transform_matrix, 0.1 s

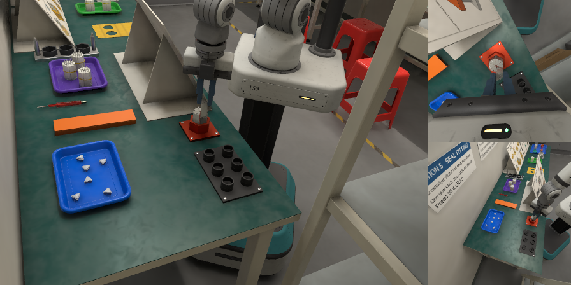R 368 -151 108, 1 0 -100, -12 99 0, 14. Camera 1114 -19 579, -77 -10 -62, -20 97 10
matrix: -0.993 -0.117 0.006 0.368 -0.117 0.993 -0.004 -0.151 -0.006 -0.005 -1.000 0.108; gripper: 0.014

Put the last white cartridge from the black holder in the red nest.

matrix: -0.993 -0.116 0.007 0.367 -0.116 0.993 -0.005 -0.153 -0.007 -0.006 -1.000 0.091; gripper: 0.011
